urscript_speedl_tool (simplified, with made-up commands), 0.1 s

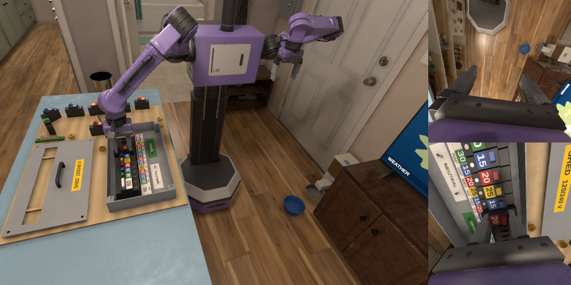R -301 640 666, 0 100 0, -95 0 -31, 39. L 350 427 966, 0 100 0, 95 0 31, 94. Base. Camera 1562, 6 66 75, 100 -9 0

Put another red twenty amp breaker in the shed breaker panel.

right: speedl(in_tool([0.000, 0.000, 0.062, 0.00, 0.00, 0.00]), a=5)
right: rq_move(176)
left: speedl(in_tool([0.000, 0.000, 0.000, 0.00, 0.00, 0.00]), a=5)
left: rq_move(0)
set_base([0.000, 0.000, 0.00])
